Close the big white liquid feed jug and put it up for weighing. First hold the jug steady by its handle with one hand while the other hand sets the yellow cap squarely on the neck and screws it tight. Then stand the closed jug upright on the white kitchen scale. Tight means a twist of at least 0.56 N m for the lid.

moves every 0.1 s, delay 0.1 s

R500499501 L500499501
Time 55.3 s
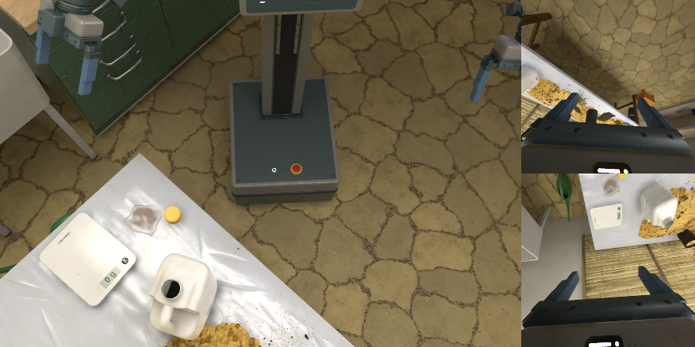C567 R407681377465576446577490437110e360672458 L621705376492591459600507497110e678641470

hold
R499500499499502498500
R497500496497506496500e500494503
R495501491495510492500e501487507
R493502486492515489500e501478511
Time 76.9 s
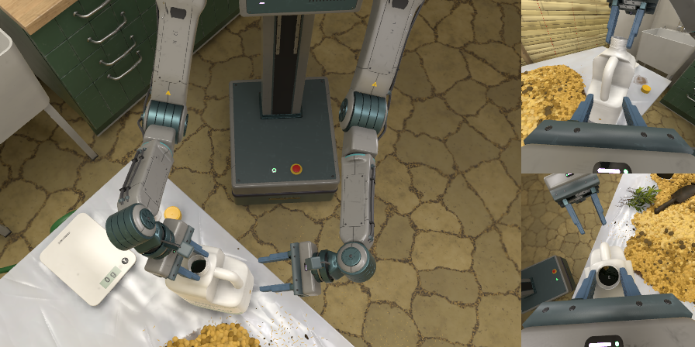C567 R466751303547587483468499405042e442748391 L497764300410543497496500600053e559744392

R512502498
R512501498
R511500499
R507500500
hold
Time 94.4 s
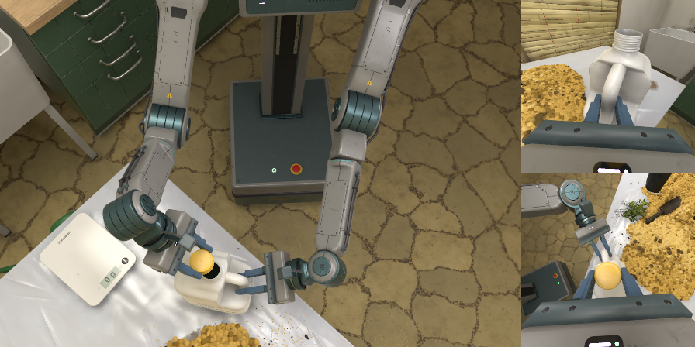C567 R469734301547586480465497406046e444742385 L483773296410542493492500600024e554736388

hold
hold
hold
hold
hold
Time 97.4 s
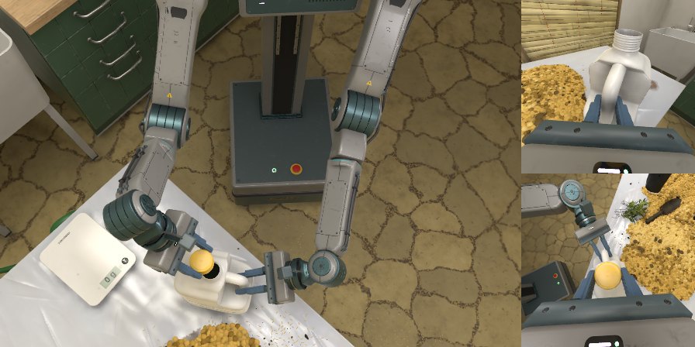C567 R469734301547586480465497406046e444742385 L483773296410542493492500600024e554736388

hold
R503505500501496500500
R505511500501492500500
R507519499502488501500
R508522499502487501500
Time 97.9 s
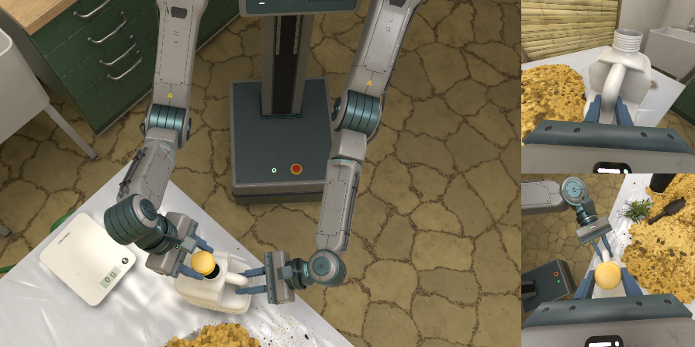C567 R470738301548586484471498404046e445741385 L483773296410542493492500600024e554736388

R507522499502488501500
R506520499501491500500
R504517500
R502514501
R501511501
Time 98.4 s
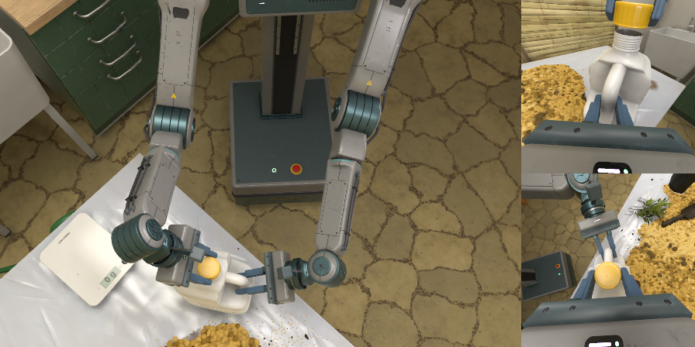C567 R471746300549587491482500402046e447742385 L483773296410542493492500600024e554736388

R501508501
R501505501
hold
hold
hold
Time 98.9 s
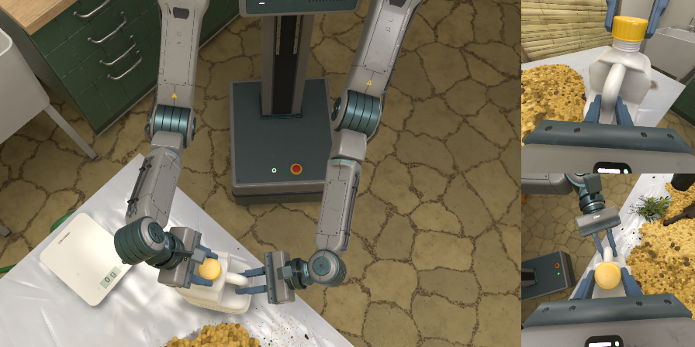C567 R471749300549586491483500402046e447743385 L483773296410542493492500600024e554736388

hold
hold
hold
hold
R501502501
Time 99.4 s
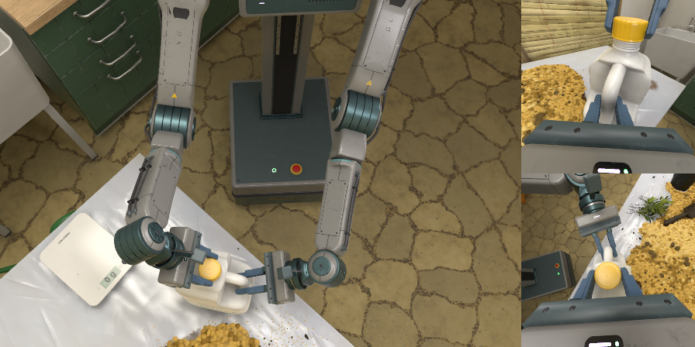C567 R471749300549586491483500402046e447743385 L483773296410542493492500600024e554736388

R501505501
R501507501
R501507501500501500500
R501504501500506500500
R500501501500514500500
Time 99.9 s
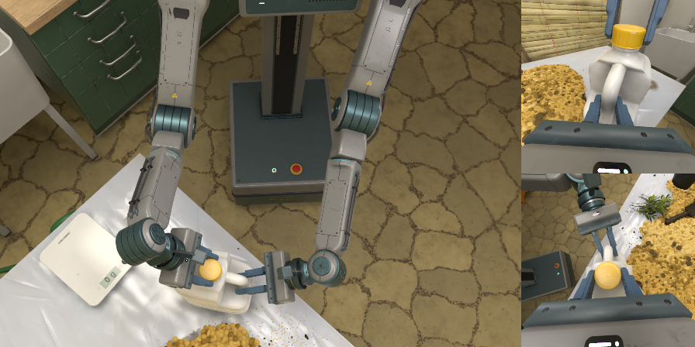C567 R471751300549586491481500402046e447744386 L483773296410542493492500600024e554736388

R500501500500525500500
R500502500500535500500
R500502500500541500500
R500502500500543500500
R500502500500544500500
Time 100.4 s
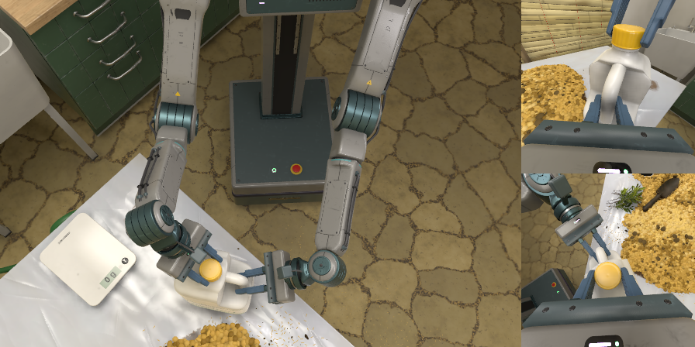C567 R471751300540587470441500419046e448751393 L483773297410542492492500600024e554736388

R500502500500544500500
R500502500500544500500
R500502500500544500500
R500502500500545500500
R500502501500545500500
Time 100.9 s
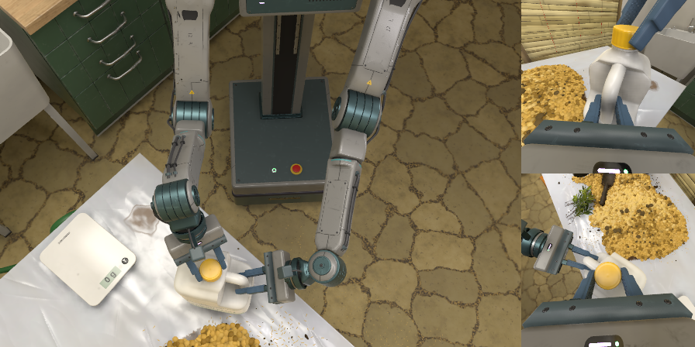C567 R471751300517587453406500467046e459757398 L483773297409542492492500600024e554736388

R500502501500544500500
R500502501500544500500
R500502501500544500500
R500502501500544500500
R500502501500544500500
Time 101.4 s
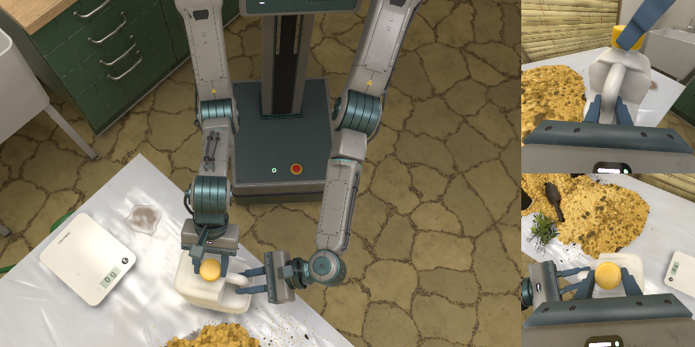C567 R470751300487586452404500526046e475757399 L483773297409541492492500600024e554736388

R500502502500544500500
R500502502500544499500
R501502502500542499500
R501502502500536500500
R501501502500529500500
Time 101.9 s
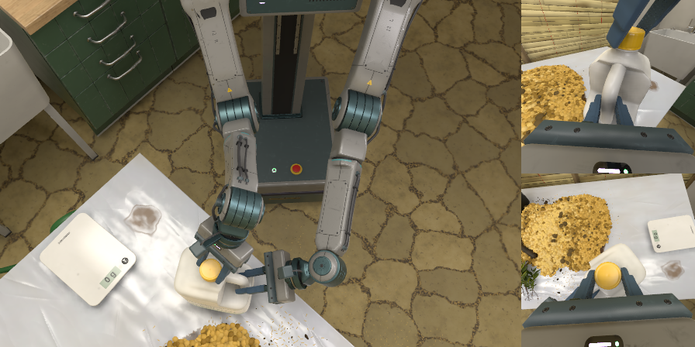C567 R470751300461586468437500577046e485751395 L483773297409541493492500600024e554736388

R501501501500519500500
hold
hold
hold
hold
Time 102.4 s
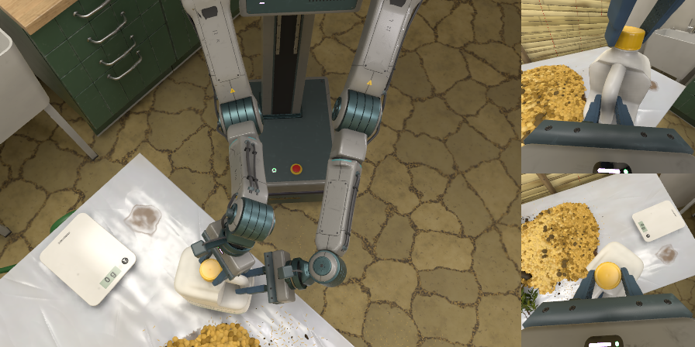C567 R470751300457586473447500585046e487749393 L483773297409541493492500600024e554736388

R502501501
hold
hold
hold
hold
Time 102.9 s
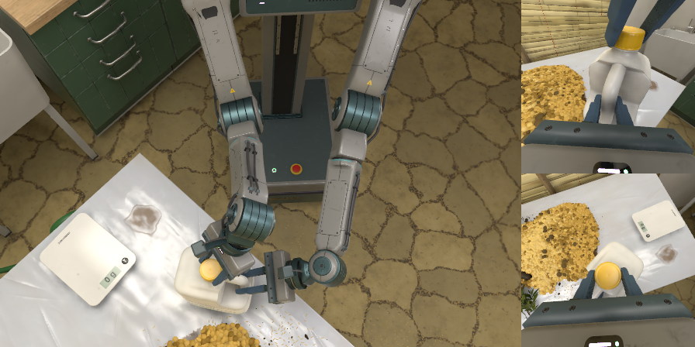C567 R470751300457586473447500585046e487749393 L483773297409541493492500600024e554736388

R502501501500500499520
hold
hold
R502501501500500500500
hold
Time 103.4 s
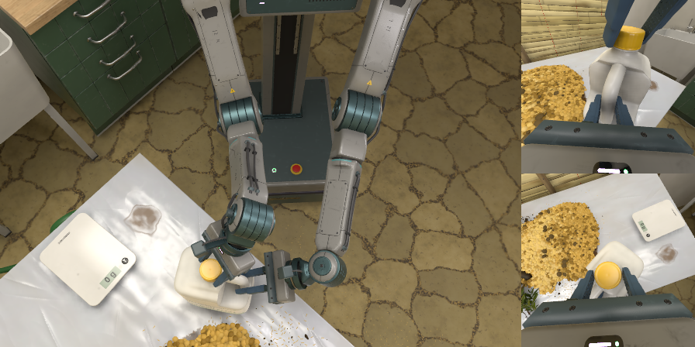C567 R470752300457587474447500585066e487749393 L483773297409541493492500600024e554736388

hold
R500498501500497500500
R500497501500491500500
R500497501500482500500
R501497501500471500500
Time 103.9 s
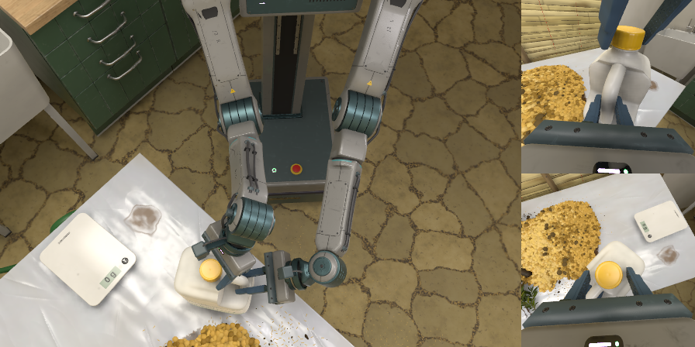C567 R470752300460587470440500580066e486750394 L483773296409541493492500600024e554736388

R501498501500461500500
R501498500500451500500
R501499501500444500500
R501498501499440500500
R502498501499438500500
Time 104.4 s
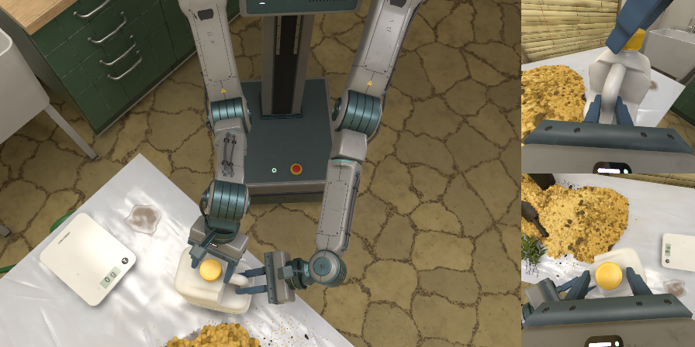C567 R470752300486587453404500527066e476757399 L483773297409541493492500600024e554736388

R502497501499437500500
R502498502500437500500
R502498503500437499500
R502498503500438499500
R501497503500438499500
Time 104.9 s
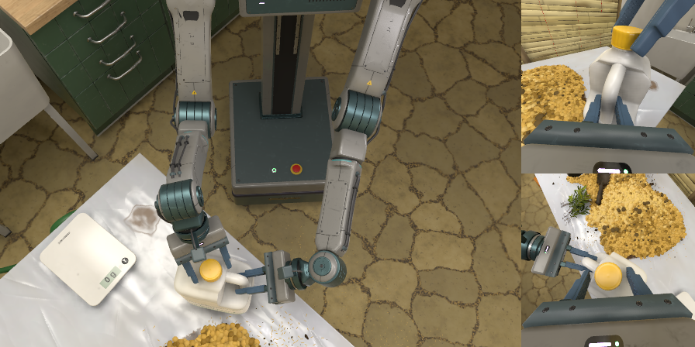C567 R471752300531587461422500438066e454756397 L483773297409541493492500600024e554736388

R501497502500441499500
R501497502500448499500
R501497502500458499500
R501498502500467500500
R501498502499476500460
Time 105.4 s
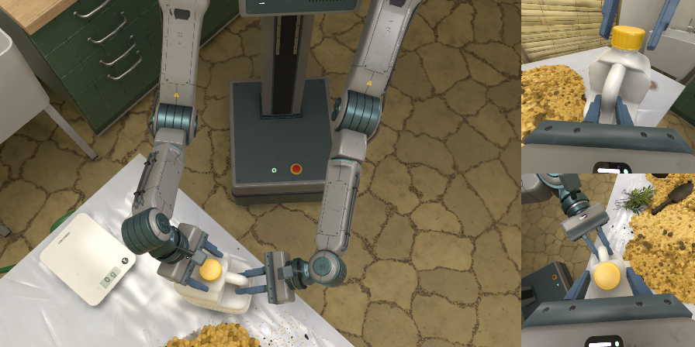C567 R471752300548587486471500404066e447746388 L483773297409541493492500600024e554736388

R501498502499486500460
R501498502500493500460
R500498502500498500500
hold
R501498501500500500460
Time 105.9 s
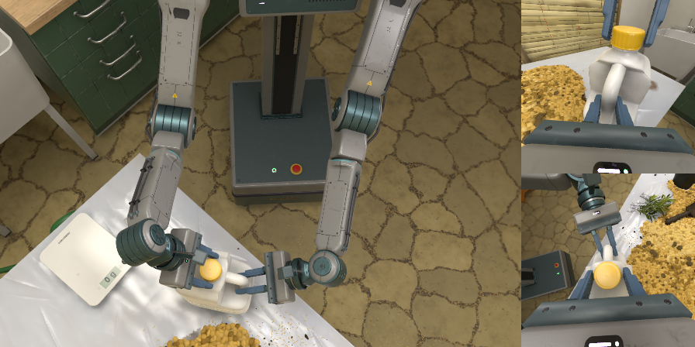C567 R471751300549586492483500401047e447744386 L483773297409541493492500600024e554736388

R501498501500500500490
R501498501500500500490
R501499501500503500490
R501500501500510500500
R501501500500519500500
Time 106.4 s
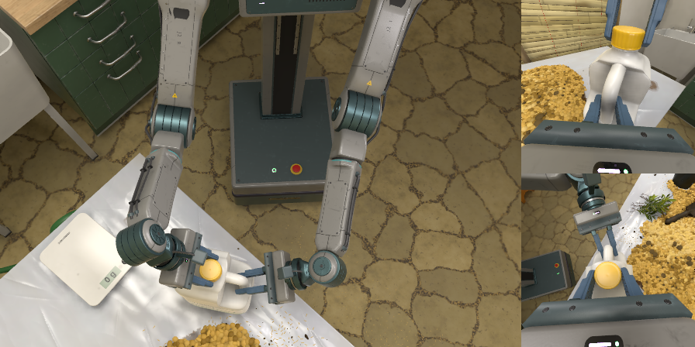C567 R471751300549587490480500402046e447745387 L483773296409541493492500600024e554736388

R501501500500529500500
R500501500500537500500
R500501500500541500500
R500501500500543500500
R500501500500544500500
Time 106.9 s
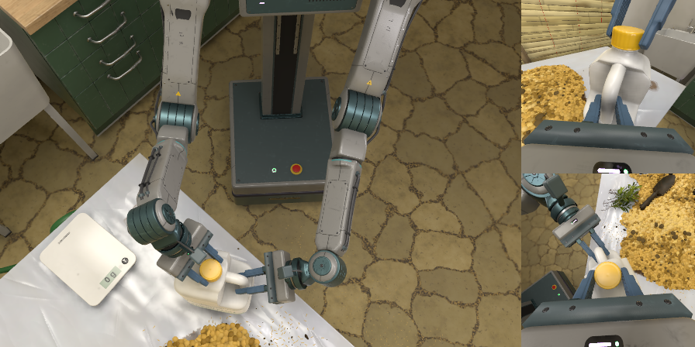C567 R471752300539587469438500422046e449752394 L483773297409541493492500600024e554736388

R500501500500544500500
R500501500500544500500
R500501500500544500500
R500501500500544500500
R500501500500544500500
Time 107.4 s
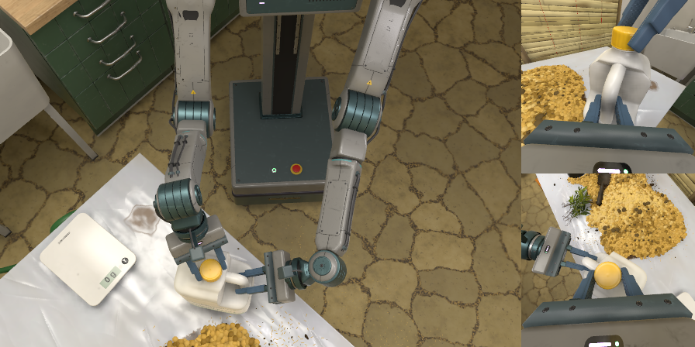C567 R471752300515587452404500471046e460758399 L483773297409541493492500600024e554736388

R500501501500544500500
R500501501500544500500
R500501501500544500500
R500501501500544500500
R500501501500544500500
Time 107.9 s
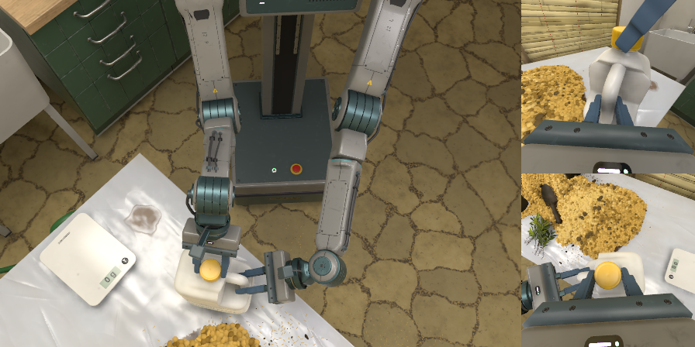C567 R470752300485587452405500530046e476757399 L483773297409541493492500600024e554736388

R500501501500541500500
R500501501500536500500
R500501501500530500500
R500501501500525500500
R500501501500521500500
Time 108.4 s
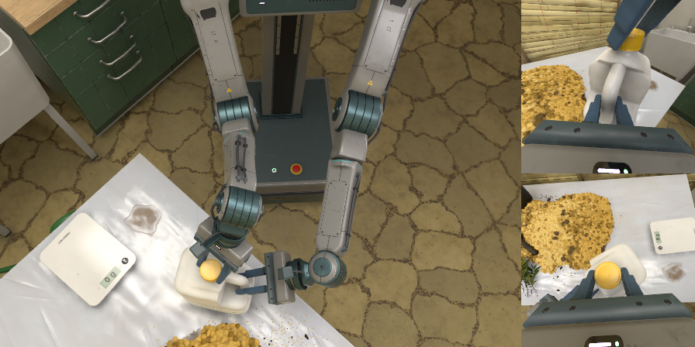C567 R470752300465587464428500569046e485753396 L483773296409541493493500600024e554736387

R500501501500518500500
R500501501500517500500
R500501501500516500500
R500501501500514500500
R500501501500511500500
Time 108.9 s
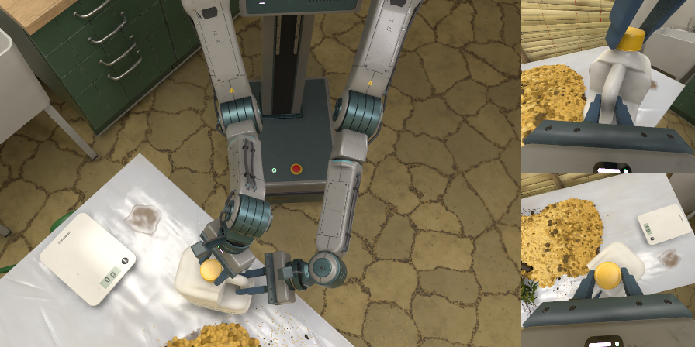C567 R470752300459586471442500581047e486750394 L483773296409542494493500600024e554735387

hold
hold
hold
hold
hold
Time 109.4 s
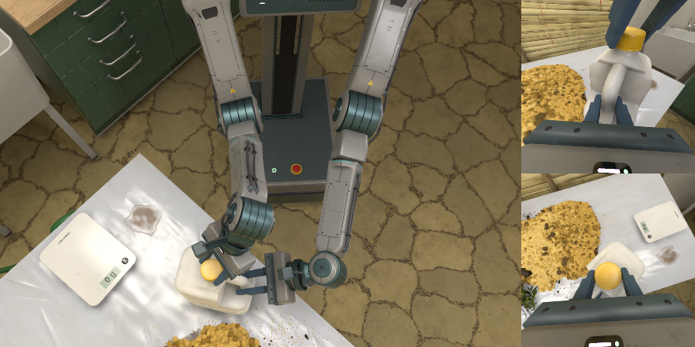C567 R470752300458586472444499583046e487749394 L483773296410542494493500600024e554735387

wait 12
L500498503500499500530
hold
hold
hold
hold
hold
hold
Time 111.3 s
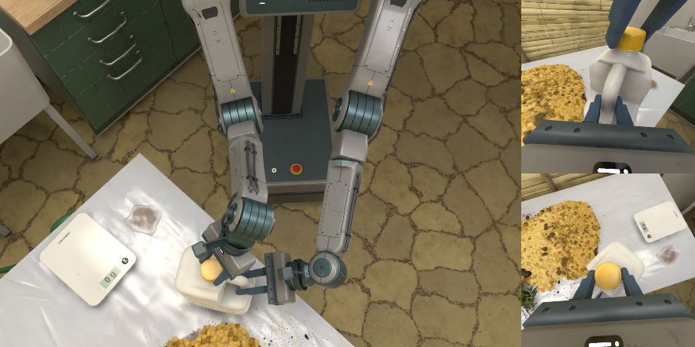C567 R470752300457586473446499584046e487749393 L483773296410542494493500600041e554735387

R501500501 L500499502
hold
L506496501
L515492502
R501492501500499499500 L527487503
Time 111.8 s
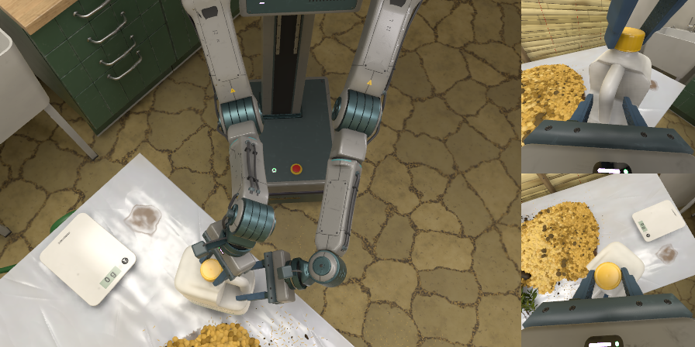C567 R470752300457586474447499585046e487749393 L485773297410542493492500600054e554737389

R500480501500497499500 L537483505
R493467503 L546481505
R483455506499499500500 L553481507
R467455512498501501500 L558481508
R451469516499503501500 L561482509
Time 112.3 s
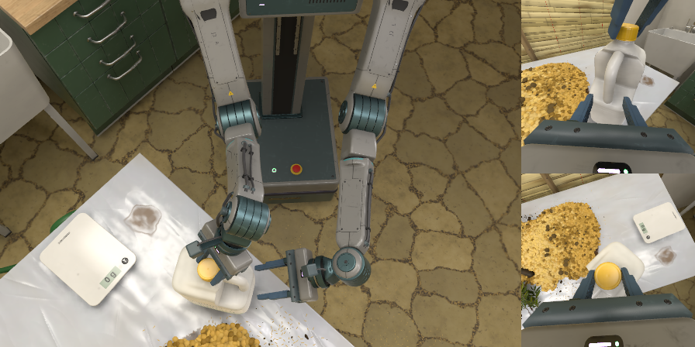C567 R467744300459587473445500583046e483747390 L500767297410543493492500600054e563745392

R440482518498504501500 L559484507
R433491517497505501500 L556486506
R431494517495505502500 L547488505
R431494517494505502500 L537490505
R432493519494504502500 L525492505
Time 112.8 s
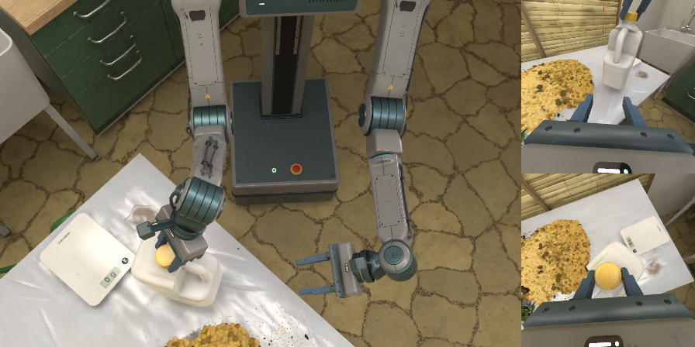C567 R440740307457586472450503587046e461751392 L523762298410542493492500600054e575748393

R432493519495504502500
R431493519497505502500
R431494519498505502500 L502498502
R432495519499506502500
R435495519500506502500
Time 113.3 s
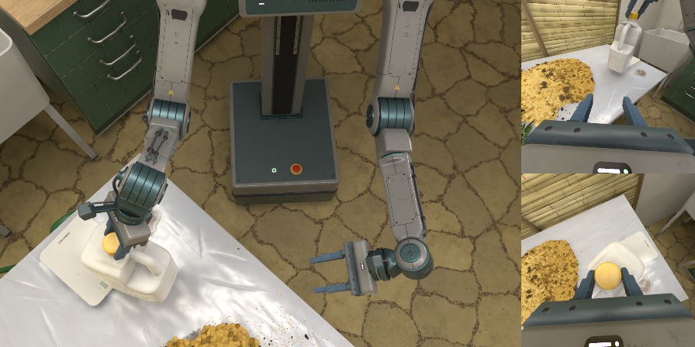C567 R415740313454584472455505589046e434752398 L526761299410542493492500600054e577749393

R437496519502506501500
R440497519504506500500
R442499518504506499500
R445500518504505499500
R452500515503504499500
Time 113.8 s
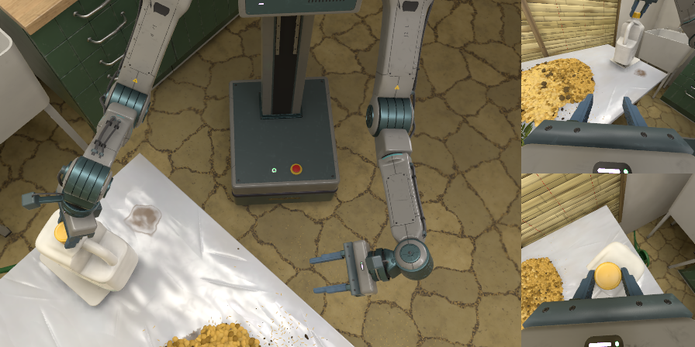C567 R390741320453586479462502593046e411746406 L526761299410542493492500600054e577748393

R462498513501503500500
R476496509
hold
R497494504500501501500
R501494503
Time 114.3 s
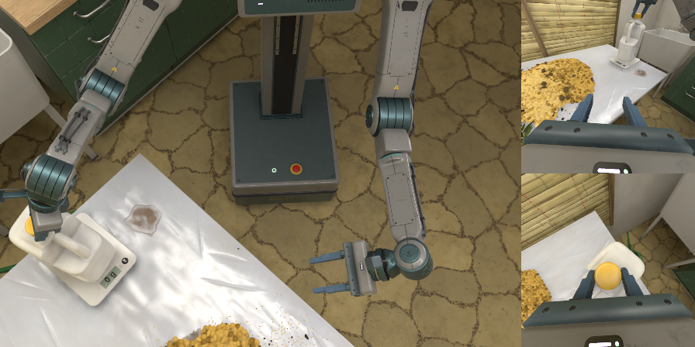C567 R377743324453587482465500594046e403743411 L526761299410542493492500600054e577748393

hold
hold
R502494503499500500500
hold
L502497503
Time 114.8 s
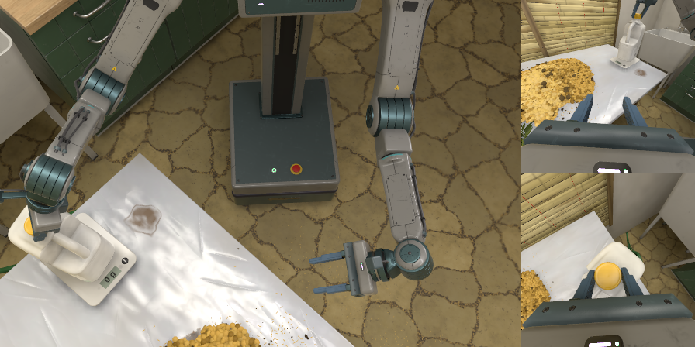C567 R376743324453587483466500594046e402743411 L526761299410542493492500600054e577748393

L503497503
L503497503
hold
hold
R502499502
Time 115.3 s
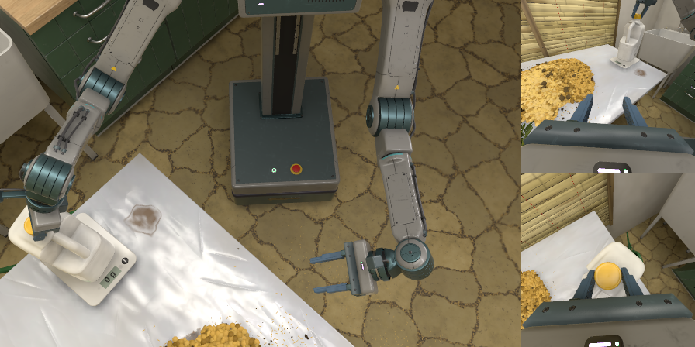C567 R376743324453587483466500594046e402743411 L526761299410542493492500600054e577749393

R502504502
R503507502
R502506503
R502503503
R502501503
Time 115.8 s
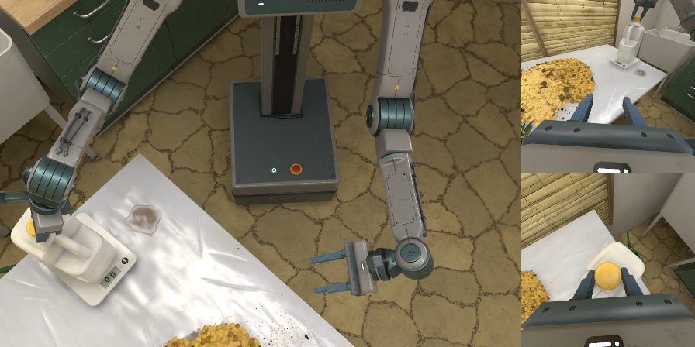C567 R376747324453587483466500594046e403744412 L526761299410542493492500600054e577749393

hold
hold
R502498502 L501498502
R501498502500500500500
hold
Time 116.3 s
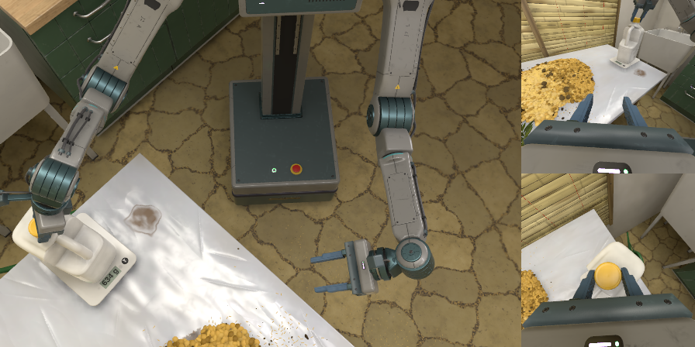C567 R377747324453586483466500594046e403744412 L527761299410542493492500600054e577749393

hold
R500501502500500499530
hold
hold
R501500501500500500500
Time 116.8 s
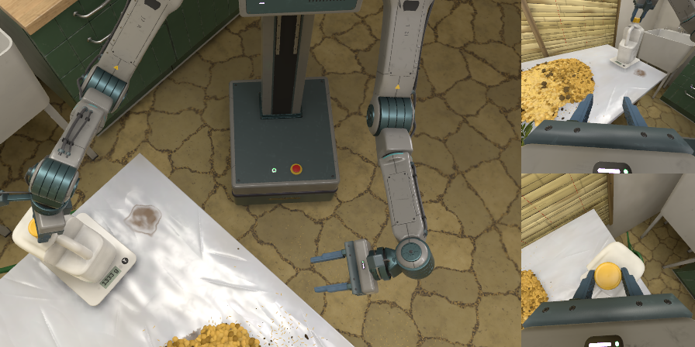C567 R377748324453587483466500594076e403744413 L527761299410542493492500600054e577749393

R501499501
hold
R505494503
R510486505
R518475507497500501500
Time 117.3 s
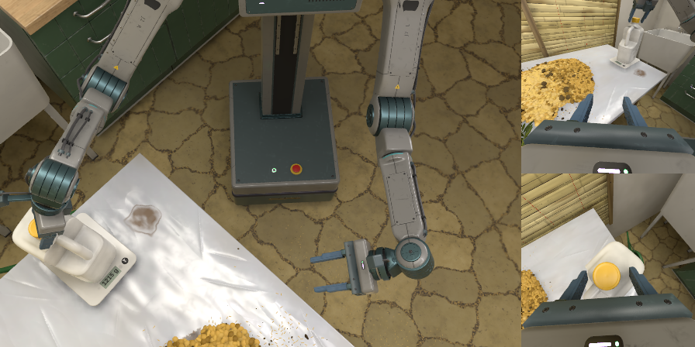C567 R377747325453587483466500594076e403745413 L527761299410542493492500600054e577749393

R526464509493499504500
R532457511488498507500
R534453511484497508500
R531457510484497508500
R525464508486497507500
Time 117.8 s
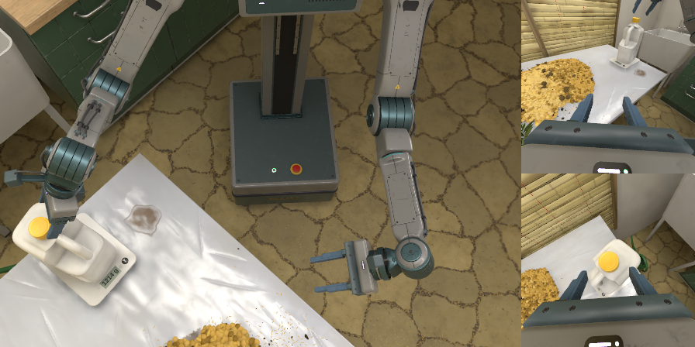C567 R388733327448580471463510592076e405747413 L527761299410542493492500600054e577749393

R517475506490498505500
hold
R505493502
hold
hold
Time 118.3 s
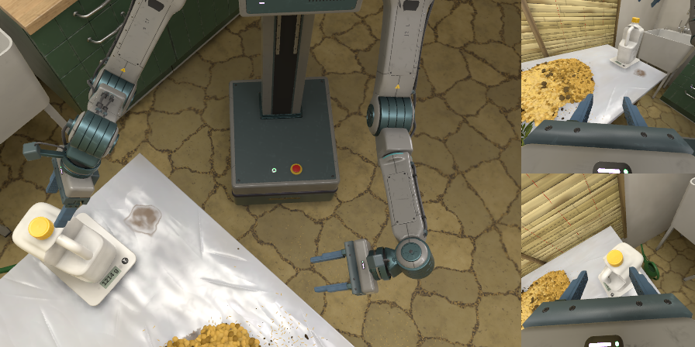C567 R393726329444573461460517590076e407748413 L527761299410542493492500600054e577749393

hold
hold
hold
hold
hold
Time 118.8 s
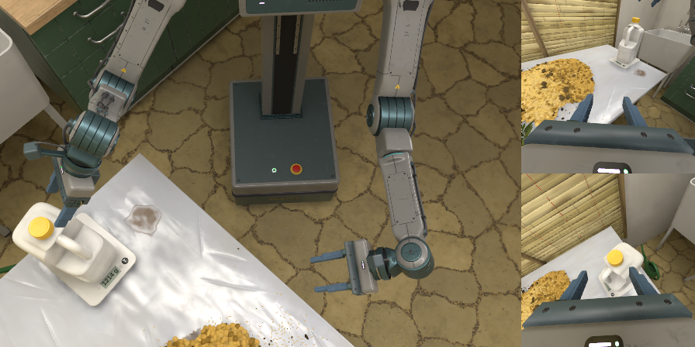C567 R393726329444573461460517590076e407748413 L527761299410542493492500600054e577749393

hold
hold
hold
hold
hold
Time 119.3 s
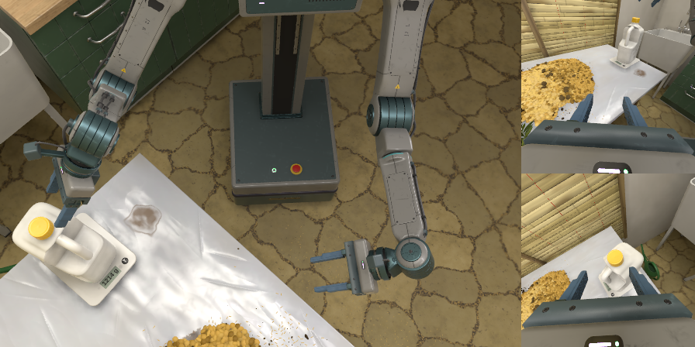C567 R393726329444573461460517590076e407748413 L527761299410542493492500600054e577749393

done
